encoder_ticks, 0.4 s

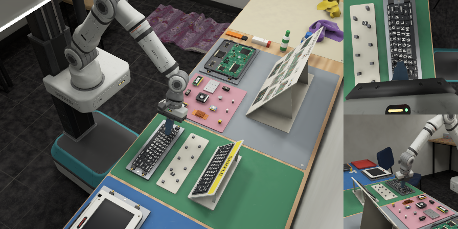R joints -3 31 104 -30 48 108, 593 -56 39, 4 -37 -93, -99 -11 0, 0. Torso joints 388. Camera 1119 -731 1085, -40 54 -74, 80 60 -1
2015,2398,3236,1707,2590,3272,0,388

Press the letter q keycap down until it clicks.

2016,2409,3241,1700,2577,3282,0,388
